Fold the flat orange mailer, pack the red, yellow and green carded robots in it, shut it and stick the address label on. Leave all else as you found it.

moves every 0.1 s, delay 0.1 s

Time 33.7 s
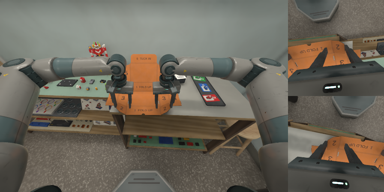C545 R532613343501600500400501501074e618551327 L468613343500600500400500501074e382551325 E500545

R518516497500500527500 L482515497500500473500
R510508498501501517500 L491508498501500481500
R495501498501500512500 L505501498501500487500
R486497500501501512500 L513497500500500488500
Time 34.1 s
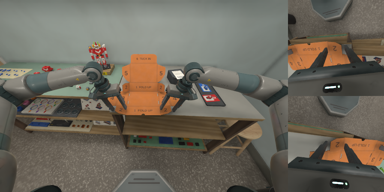C545 R537618342472596500404472501072e635562313 L463618343528596500404528501073e366561311 E500545

R485489500503501515500 L514489500502499485500
R488481499506503519500 L512481499505497481500
R488474498508504521500 L512474498508496479500
R487476498509504519487 L514476497508495480487
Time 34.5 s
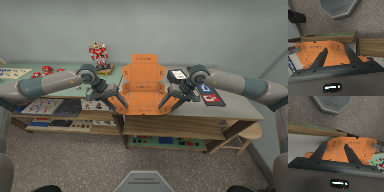C545 R533614342456590504410456501072e642564305 L468614343544590503410544501073e360564303 E500545

R493493497507504513500 L507493497507496486500
R501511495505503507466 L498511495505497493460
R505516495503502503500 L494516495503498497470
R504511496
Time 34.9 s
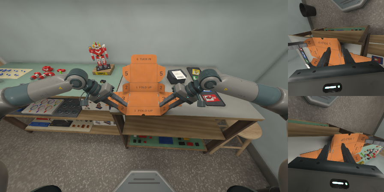C545 R531613342444582513418443501031e647568299 L469612342557582512418557501030e355567296 E500545

L499504498
R501501499500500500470 L500501499500500500470
hold
hold
